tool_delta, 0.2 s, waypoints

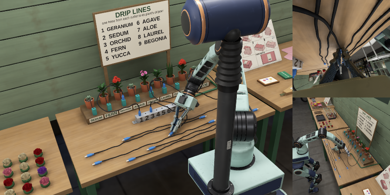R 70 960 1259, -46 71 -54, 76 0 -65, 5. Base. Camera 984, -4 52 85, 100 8 0

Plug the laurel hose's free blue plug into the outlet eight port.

R497489502500500500495
